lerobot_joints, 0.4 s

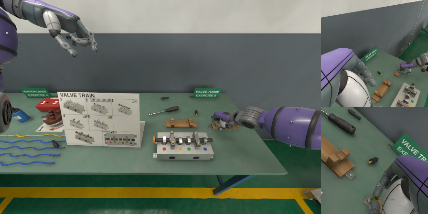R joints 90 66 -107 95 51 -27 43, 506 -321 71, 4 0 -100, 98 21 4, 0, tips 17 35 106, 19 56 108, 7 45 63, -10 42 56. L joints 91 41 -20 73 102 -111 13, 461 223 488, -40 -49 -77, -77 64 0, 25, tips 15 -19 125, 15 -75 125, 6 -43 74, -10 -40 66. Torso joints 513. Base. Head 0 42. Camera 117 0 575, 74 0 -67, 0 -100 0
{"right_j1.pos": 89.9, "right_j2.pos": 66.4, "right_j3.pos": -106.9, "right_j4.pos": 95.5, "right_j5.pos": 51.1, "right_j6.pos": -26.8, "right_j7.pos": 42.6, "right_grip.pos": 0, "right_thumb_x.pos": 17.5, "right_thumb_y.pos": 35.0, "right_thumb_z.pos": 105.7, "right_index_x.pos": 18.6, "right_index_y.pos": 55.6, "right_index_z.pos": 107.8, "right_middle_x.pos": 6.8, "right_middle_y.pos": 45.1, "right_middle_z.pos": 62.5, "right_ring_x.pos": -9.8, "right_ring_y.pos": 42.5, "right_ring_z.pos": 56.5, "left_j1.pos": 90.5, "left_j2.pos": 40.7, "left_j3.pos": -19.8, "left_j4.pos": 72.7, "left_j5.pos": 102.4, "left_j6.pos": -110.6, "left_j7.pos": 13.1, "left_grip.pos": 26, "left_thumb_x.pos": 14.9, "left_thumb_y.pos": -19.0, "left_thumb_z.pos": 124.9, "left_index_x.pos": 14.7, "left_index_y.pos": -74.7, "left_index_z.pos": 125.5, "left_middle_x.pos": 6.4, "left_middle_y.pos": -43.3, "left_middle_z.pos": 74.4, "left_ring_x.pos": -9.9, "left_ring_y.pos": -40.2, "left_ring_z.pos": 65.8, "t1.pos": 513.1, "forward.pos": 0.0, "left.pos": 0.0, "turn_left.pos": 0.0, "pan.pos": -0.1, "tilt.pos": 42.3}

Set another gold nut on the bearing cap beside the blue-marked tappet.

{"right_j1.pos": 98.5, "right_j2.pos": 66.7, "right_j3.pos": -113.8, "right_j4.pos": 99.3, "right_j5.pos": 91.4, "right_j6.pos": -22.8, "right_j7.pos": -11.7, "right_grip.pos": 0, "right_thumb_x.pos": 18.3, "right_thumb_y.pos": 41.2, "right_thumb_z.pos": 102.3, "right_index_x.pos": 19.7, "right_index_y.pos": 49.5, "right_index_z.pos": 104.0, "right_middle_x.pos": 6.8, "right_middle_y.pos": 45.1, "right_middle_z.pos": 62.4, "right_ring_x.pos": -9.8, "right_ring_y.pos": 42.5, "right_ring_z.pos": 56.4, "left_j1.pos": 90.5, "left_j2.pos": 40.7, "left_j3.pos": -19.8, "left_j4.pos": 72.7, "left_j5.pos": 102.3, "left_j6.pos": -110.6, "left_j7.pos": 13.0, "left_grip.pos": 26, "left_thumb_x.pos": 15.0, "left_thumb_y.pos": -19.0, "left_thumb_z.pos": 124.9, "left_index_x.pos": 14.6, "left_index_y.pos": -74.5, "left_index_z.pos": 125.4, "left_middle_x.pos": 6.3, "left_middle_y.pos": -43.4, "left_middle_z.pos": 74.6, "left_ring_x.pos": -9.9, "left_ring_y.pos": -40.2, "left_ring_z.pos": 65.8, "t1.pos": 513.1, "forward.pos": 0.1, "left.pos": 0.1, "turn_left.pos": 0.0, "pan.pos": -0.1, "tilt.pos": 42.3}
